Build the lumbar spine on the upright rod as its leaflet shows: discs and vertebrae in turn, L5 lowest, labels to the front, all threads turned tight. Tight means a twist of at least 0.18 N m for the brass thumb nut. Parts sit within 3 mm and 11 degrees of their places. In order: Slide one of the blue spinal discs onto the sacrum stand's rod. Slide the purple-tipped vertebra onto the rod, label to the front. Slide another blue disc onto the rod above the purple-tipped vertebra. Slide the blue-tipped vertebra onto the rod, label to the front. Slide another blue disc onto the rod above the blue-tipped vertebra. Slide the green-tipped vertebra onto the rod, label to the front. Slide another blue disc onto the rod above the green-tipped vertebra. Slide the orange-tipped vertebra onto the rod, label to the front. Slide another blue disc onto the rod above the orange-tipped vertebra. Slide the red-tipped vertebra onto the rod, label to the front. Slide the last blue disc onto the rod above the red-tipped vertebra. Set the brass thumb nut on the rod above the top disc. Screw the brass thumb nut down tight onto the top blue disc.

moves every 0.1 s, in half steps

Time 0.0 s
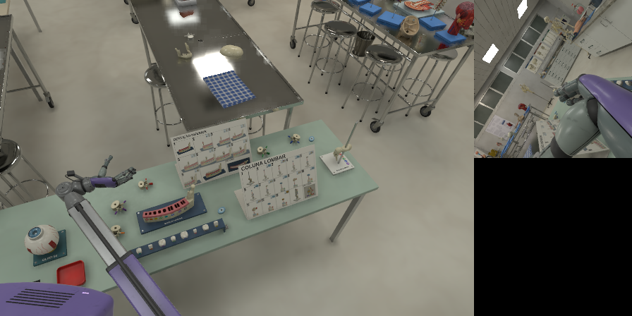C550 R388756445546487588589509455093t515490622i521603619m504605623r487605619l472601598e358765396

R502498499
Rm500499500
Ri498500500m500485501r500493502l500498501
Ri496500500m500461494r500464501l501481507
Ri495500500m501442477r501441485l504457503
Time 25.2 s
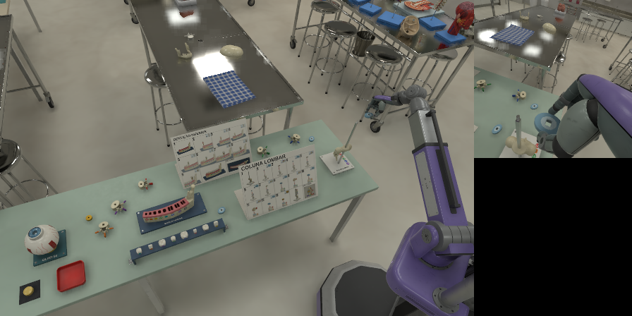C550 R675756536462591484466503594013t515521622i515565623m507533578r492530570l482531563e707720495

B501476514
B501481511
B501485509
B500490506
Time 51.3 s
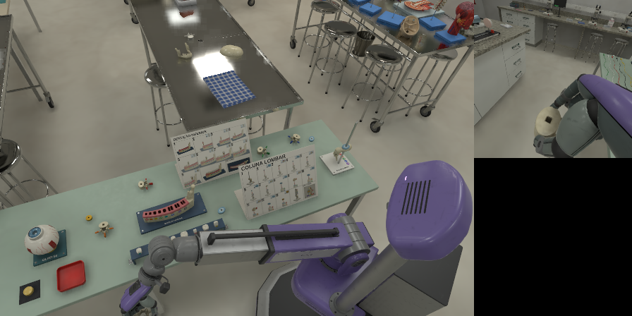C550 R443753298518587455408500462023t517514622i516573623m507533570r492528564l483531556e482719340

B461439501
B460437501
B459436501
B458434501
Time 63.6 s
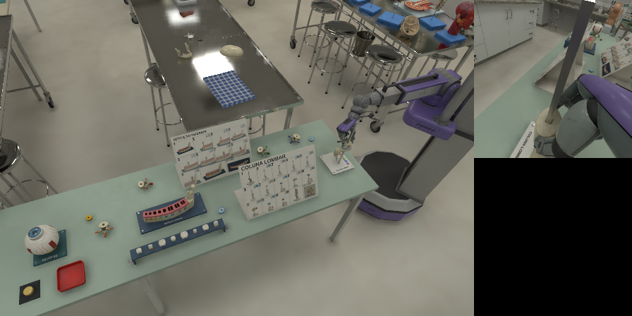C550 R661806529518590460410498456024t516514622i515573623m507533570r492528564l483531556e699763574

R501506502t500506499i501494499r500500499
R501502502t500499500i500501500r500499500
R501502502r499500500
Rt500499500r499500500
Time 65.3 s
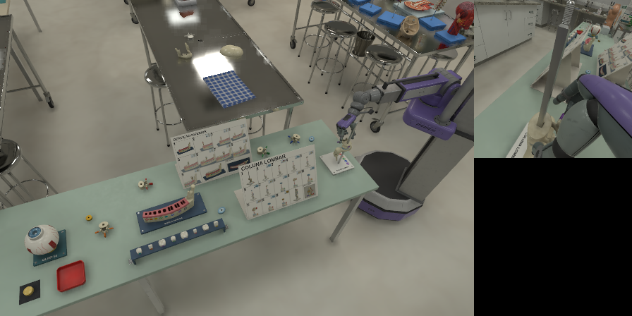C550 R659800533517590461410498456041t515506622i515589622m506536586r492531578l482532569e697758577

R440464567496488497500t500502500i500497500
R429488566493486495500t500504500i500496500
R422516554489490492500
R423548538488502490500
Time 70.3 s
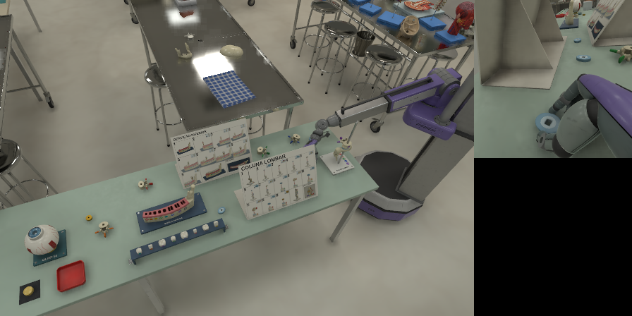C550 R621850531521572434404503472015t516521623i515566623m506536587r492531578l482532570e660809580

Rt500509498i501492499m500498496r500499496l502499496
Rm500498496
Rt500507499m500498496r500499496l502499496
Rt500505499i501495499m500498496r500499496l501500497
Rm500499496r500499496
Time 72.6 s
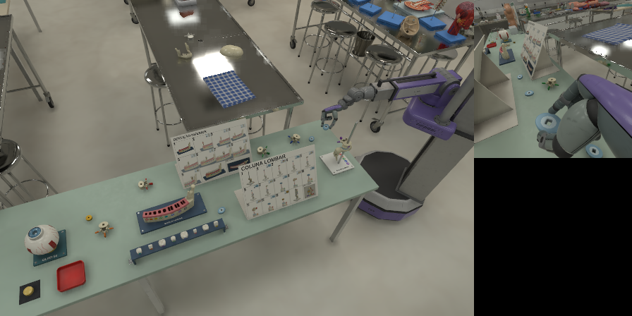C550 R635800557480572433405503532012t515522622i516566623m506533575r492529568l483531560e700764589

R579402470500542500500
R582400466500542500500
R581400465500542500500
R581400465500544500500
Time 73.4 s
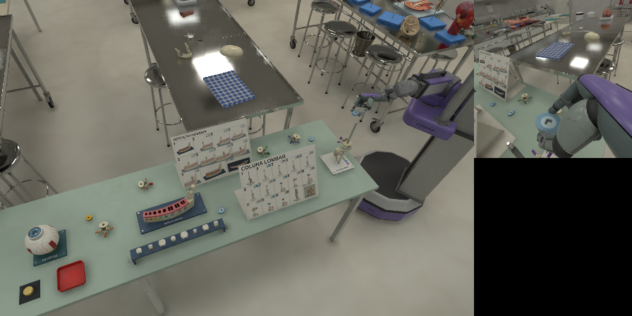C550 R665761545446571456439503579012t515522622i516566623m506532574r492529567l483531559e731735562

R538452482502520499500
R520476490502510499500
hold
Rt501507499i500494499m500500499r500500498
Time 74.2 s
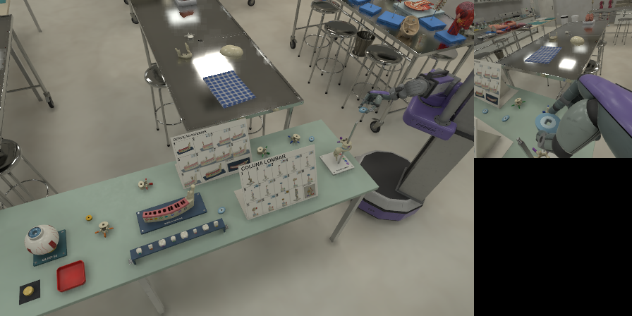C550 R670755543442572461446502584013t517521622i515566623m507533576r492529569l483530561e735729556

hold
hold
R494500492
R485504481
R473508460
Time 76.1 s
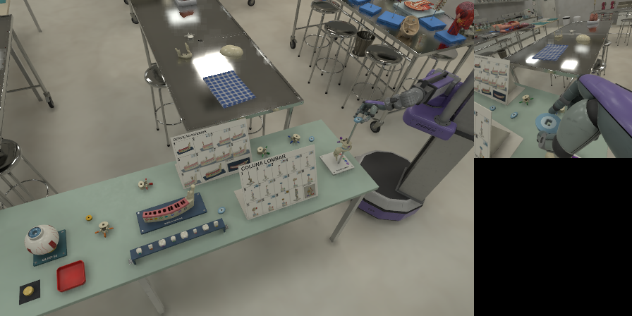C550 R662761531442572462446501584013t515521622i515566623m507534578r492530571l483531563e727734545

R501510502
R501510502
R501510502
R501508502
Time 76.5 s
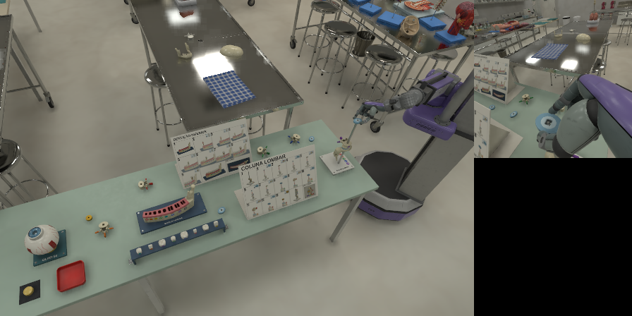C550 R662763531442572461446501584013t515521622i515566623m507534578r492530571l483531563e727736545

R501508502
R501510502
R501510502
R501510502
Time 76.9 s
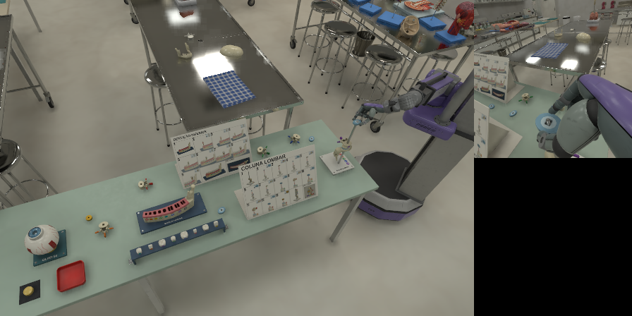C550 R662765531442572462446501584013t515521622i515566623m507534578r492530571l483531563e727737545

R501506502
R501504502
hold
hold
hold
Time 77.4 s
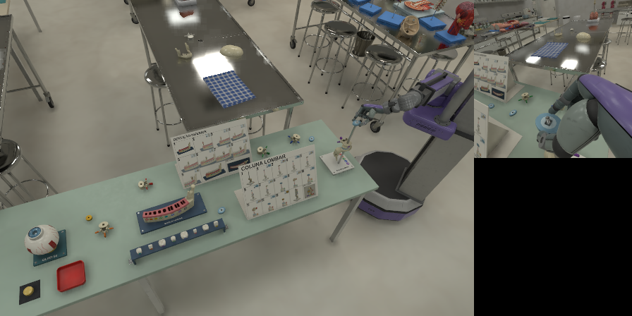C550 R662766531442572462446501584013t515521622i515566623m507534578r492530571l483531563e727738545

R501514502
R501532502
R501558502
R502572504
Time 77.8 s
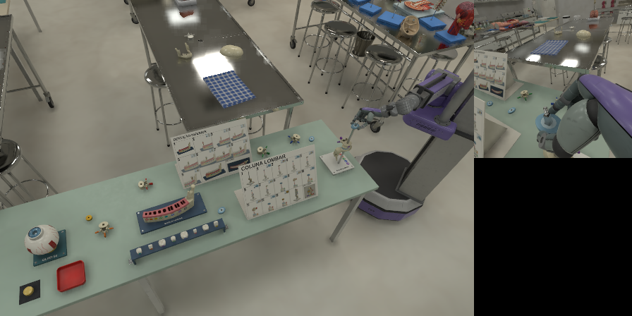C550 R662774531442572461446501584013t515521622i515566623m507534578r492530571l483531563e727743545

R502584504
R501584502
R501586502
R501584502t502507499r500499498
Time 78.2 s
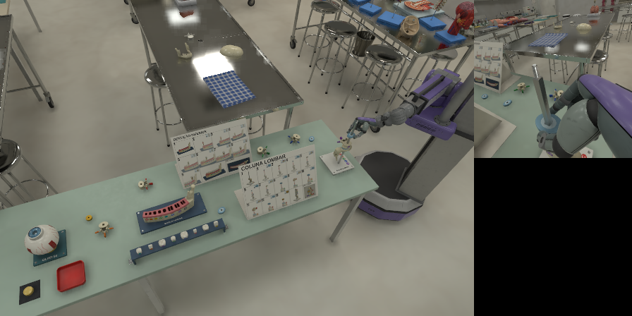C550 R662788531442571461446501584013t515521622i515566623m507534578r492530571l483531563e728757545

R502576504t502508498i501494499m500500499l501500500
R502564504m500500498r500499497l501500499
R502540504t501509498i501492499m500499497r500499496l501500498
R501522502t500506499i501494499r500500497
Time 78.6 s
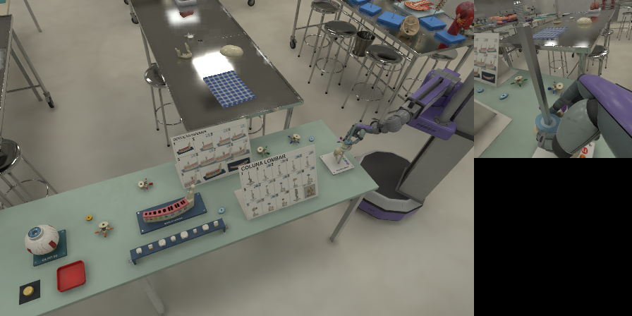C550 R662801531442571461446501584012t517522622i515566623m507534577r492529569l483531562e728767545

R501508502t500502500i500498500m500500501r500501500l500500501
R501504502t500499500i500501500r500500502
Rr500500502
Rt500499500i500502500
hold
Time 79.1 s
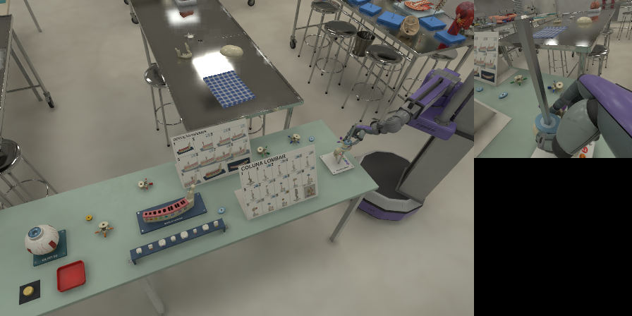C550 R662803531442572461446501584015t517520622i515567623m507533578r492530571l483531562e728768545

Rt500497500i500504500
Rt500494500i500509500m500501503r500501502l500501502
Rt499492500i500512500m500501505r499501503l500500504
Rt499494500i500513500m500502507l500500505
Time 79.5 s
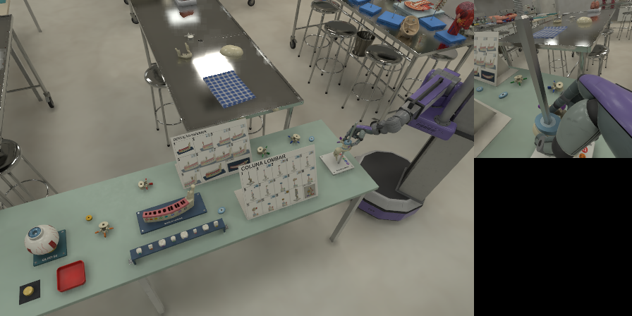C550 R662802531442572461446501584022t516515622i516571623m507534580r492530572l482531564e728768545

R499500503t499498500i499513500m500501505r499501503l500501506
Rt499501500i499514499m500501503r500501503
Ri499507499m500501502r500501503l500501502
Ri500499500r500500502l500501502
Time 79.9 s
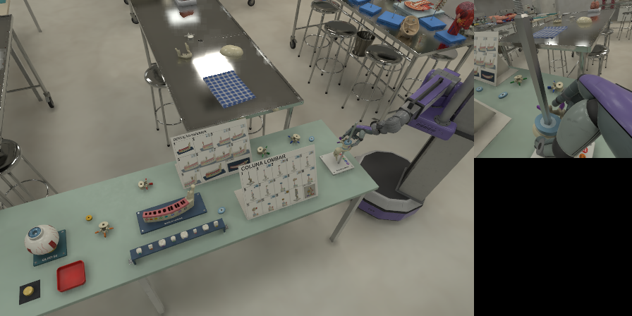C550 R662803531442572462446501584031t515514622i515585623m507536585r491532577l482532569e728768545

Ri500496500m500501502l500501502
R501492502
R502482504i500498500
R511468508
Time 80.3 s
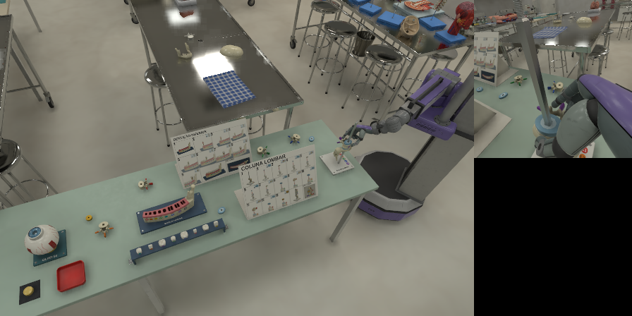C550 R662802531442572462446501584030t515514622i515581623m507536587r491531578l482532570e728767545

R521454518
R526452536502502499500
R524460555503502496500
R507474578503506494500t500496500i500504500
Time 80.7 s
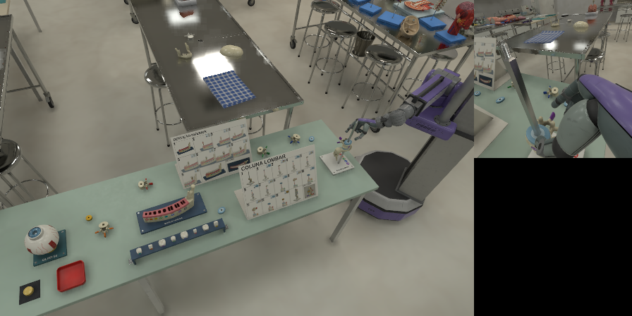C550 R666794537442573463446501584029t515514622i515581623m507536587r491531578l482532570e732760550

R486490595505508493500t500494500i500506500
R469504604507508492500
R457514604507506492500
R447524593506500490500
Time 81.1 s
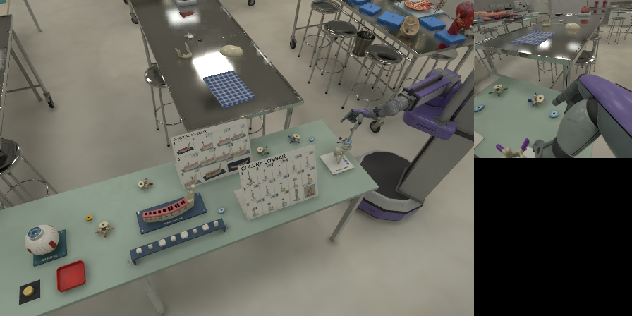C550 R662794555445577468450501586037t515509622i515587623m507536587r491531578l482532570e727759563

R434536582506492490500
R425550568507482492500
R419560560507474492500
R415566553507470492500
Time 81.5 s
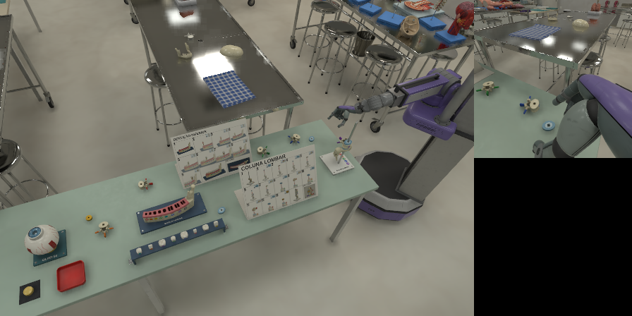C550 R650801568452581467443500582038t515508622i515587623m507537587r491531578l482532570e714764576

R414564552507470492500
R413564550508470494500
R413564550508470494500
R415564549508470494500
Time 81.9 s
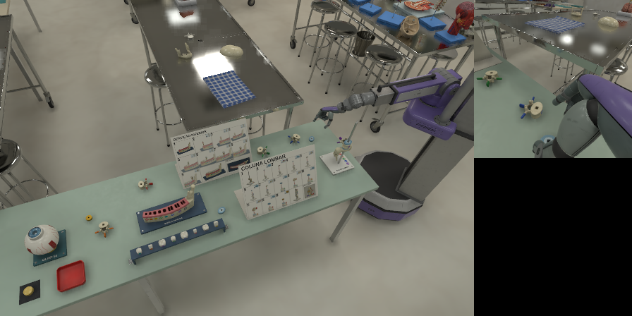C550 R632816578465586462426501568038t515508622i515587623m507537587r491531578l482532570e697773588

R420562546507470496500
R435548536505476497500
R455534526505484497500
R476516515504492498500
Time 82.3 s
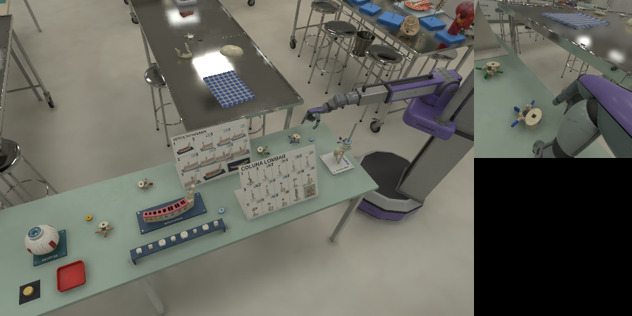C550 R621825585474588460417501556038t515508622i515587623m507537587r491531578l482532570e682780597

R492506506
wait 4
R502498499
hold
hold
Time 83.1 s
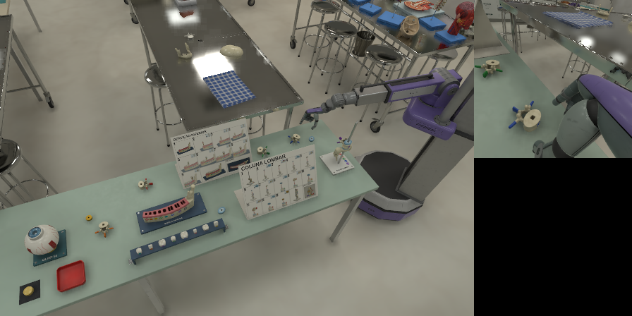C550 R618827586475589461416500554038t515508622i515587623m507537587r491531578l482532570e681781598

R503496501
hold
hold
R492510497500498500500
R477524491
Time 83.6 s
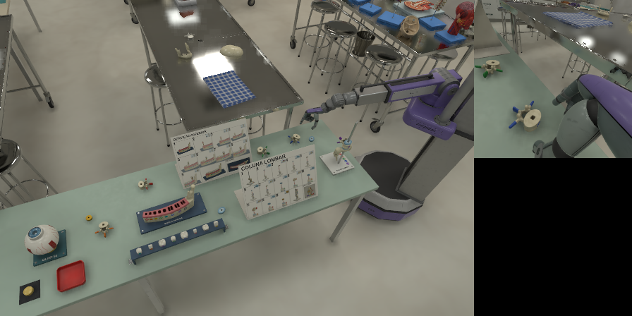C550 R618827586475589461416500554038t515508622i515587623m507537587r491531578l482532570e681781598

R459546485500496500500
R445562481499496503500
R445570481499494503500
R457568486
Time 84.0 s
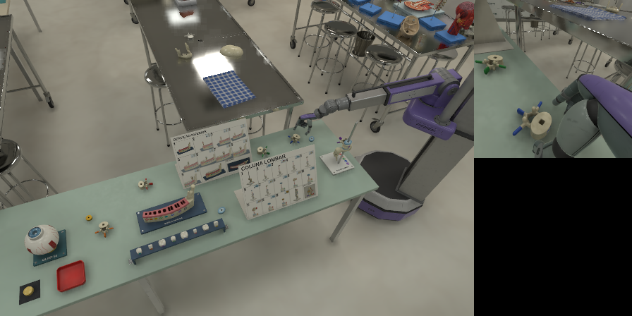C550 R609838583476588460414500551038t515508622i515587623m507537587r491531578l482532570e671791596

R476552492500498500500
R492538497
R500522500
R503512501
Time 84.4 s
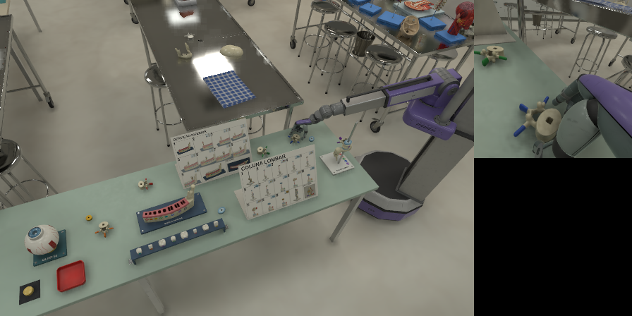C550 R606847582477588460414500550038t515508622i515587623m507537587r491531578l482532570e667799595

hold
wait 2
Rt500502500i500497500
Rt500505500i500494500
Ri500496500
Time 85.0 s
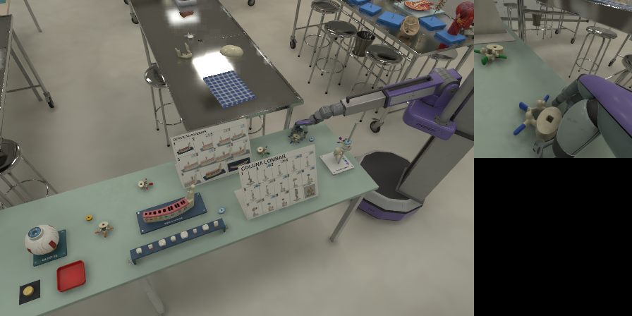C550 R606848582477588460414500550035t515510622i515584623m507537587r491531578l482532570e667799595

Rt500503500i500495500
Ri500494500
Ri500492500
Rt500502500
Rt500504500i500495500
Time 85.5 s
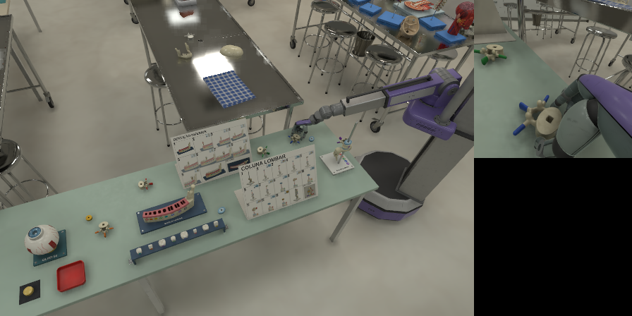C550 R606848582477588460414500550027t515513622i515575623m507537587r491531578l482532570e667799595

Rt500504500
Ri500499500
Rt501511498i501490499m500499497r500499497l501499498
Rt502519496i502482497m500498496r500499496l501499496
Rt501521495i502479496m500498496r500499496l502499496
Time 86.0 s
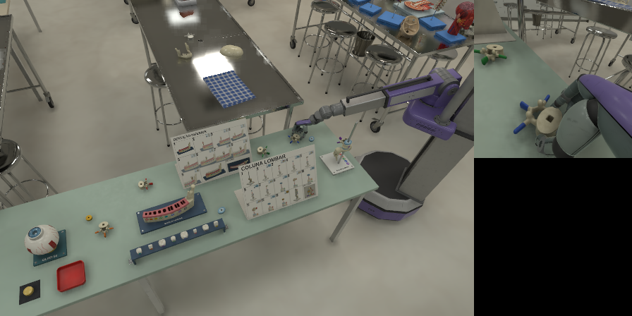C550 R606848582477588460414500550020t515518622i516572623m507535584r491531576l482532568e667799595

Rt501522495i502478496m500498496r500499496l502500496
Rm500498496r500499496l502500496
Rm500498496r500499496l501499496
Rt502521495m500499496r500499496l501499496
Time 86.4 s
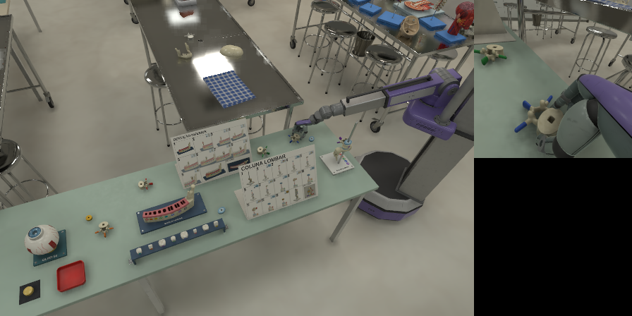C550 R606848582477588460414500550020t515517622i515572623m507533580r492530572l484531562e667799595

Rt501515497i502486498m500499496r500499496l500499496
R503494501t501509498i502491499m500499496r500499496
R503488501m500499496r500499496l500500497
R504472503m500499496r500499496
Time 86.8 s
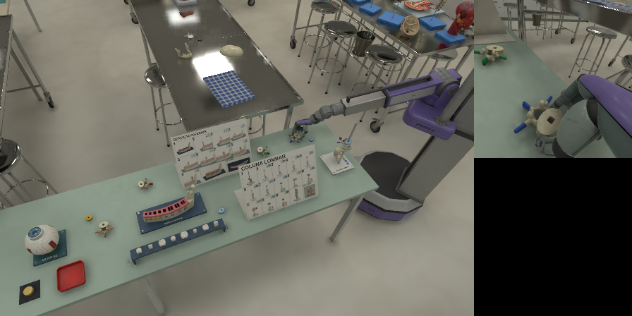C550 R606847582477588460414500550021t515516622i516572623m507532576r492528568l483530559e668798595

R507454505500502500500m500499496r500500496
R521438518500508500500
R539434536500518500500i500491499m500500497r500500497l500501500
R557434554500526500500
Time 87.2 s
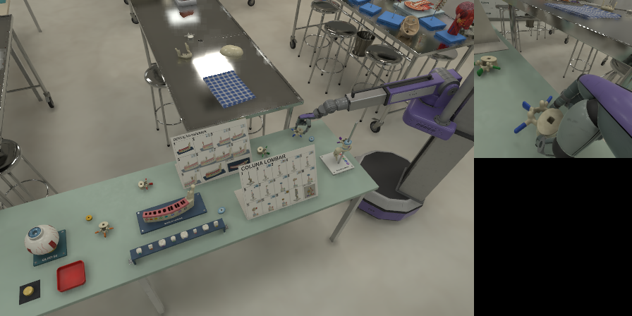C550 R610836586474588461418500557021t515516622i515572623m507531571r492528565l483531557e672790596

R571440567500532500500t501513498i500489498m500501498r500501497
R579444574500534500500t501515498i501486498
R584446578500536500500t502518496i502484497
R579446578500538500500t502520496i503482497
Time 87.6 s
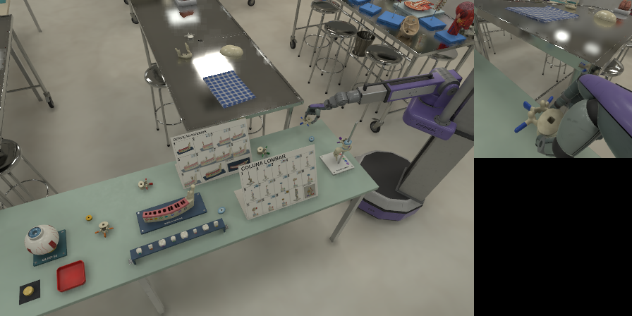C550 R625825600466588468432500573021t515516622i515572623m507532570r492529564l483531557e686781601

R575446578502538499500t502522495i503480496
R566444583502540499500t502523495i503479496
R555442589502540499500
R545440596500542500500
